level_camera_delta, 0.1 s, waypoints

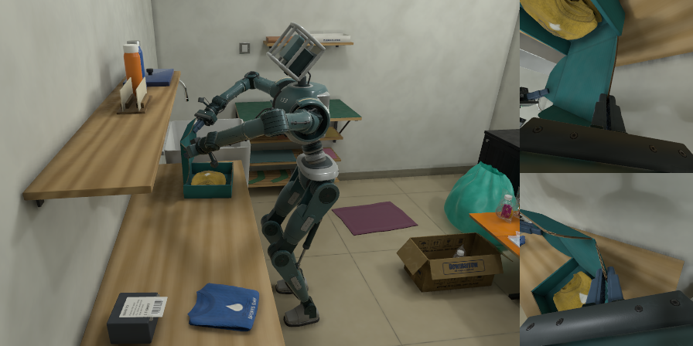R -326 634 1891, -55 50 -67, -77 0 64, 6. L -307 638 1576, -62 51 60, -70 0 -72, 3. Base. Camera 866, 0 42 91, 100 0 0

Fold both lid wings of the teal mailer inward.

R501502497500512500501 L502500506501489500504 B500500500
